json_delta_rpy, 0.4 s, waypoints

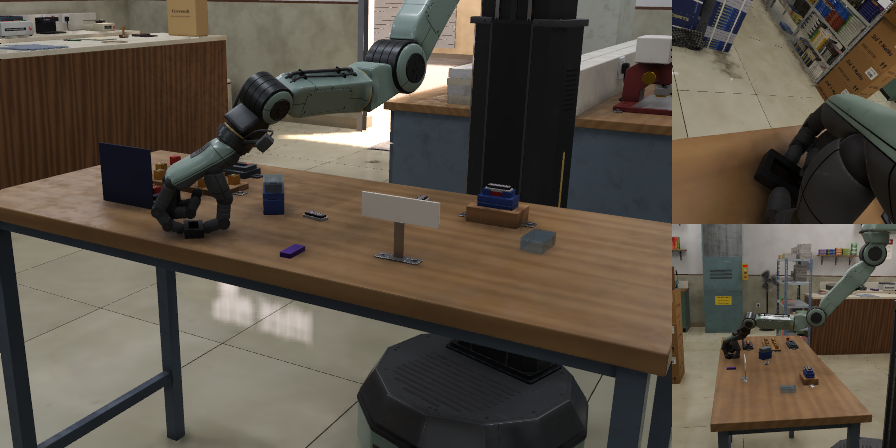R 805 10 0, 4 -2 -100, 86 -50 4, 16, tips 23 31 129, 23 79 130, 8 52 89, -13 48 79. Base. Camera 1446 1113 403, -63 -72 -29, -75 66 1

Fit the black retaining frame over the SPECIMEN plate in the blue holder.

{"arm": {"position": {"x": 0.1, "y": 0.0, "z": 2.7}, "grip": 0.00, "thumb": {"thumb_x": 0.2, "thumb_y": 11.4, "thumb_z": -3.5}, "index": {"index_x": 1.9, "index_y": -11.3, "index_z": -3.5}, "middle": {"middle_x": 0.0, "middle_y": 0.1, "middle_z": -7.1}, "ring": {"ring_x": 0.0, "ring_y": 0.0, "ring_z": -5.2}}, "base": {"forward": 0.2, "left": 0.0, "turn_left": 0.0}}
